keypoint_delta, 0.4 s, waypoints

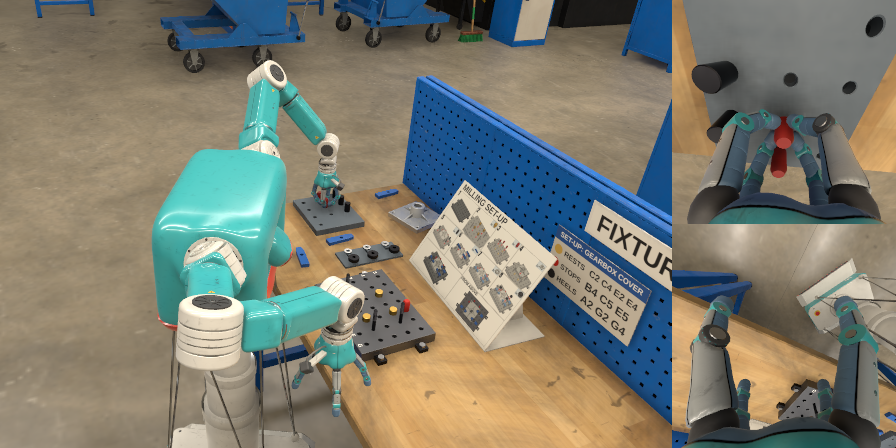R 49 913 866, -1 100 0, -12 0 99, 126, tips 0 -73 123, 72 0 123, 0 72 123, -72 0 123. L 29 1040 1809, 1 100 1, -23 1 -97, 14, tips 0 14 123, 14 0 120, 0 -14 123, -15 0 121. Base. Camera 1079, 3 53 85, 100 -6 0

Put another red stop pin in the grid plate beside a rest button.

R500500500t500500500i500500500m500500500 L501487499502500515496501487t500489494i491500496m500516491r510500495 B500500500
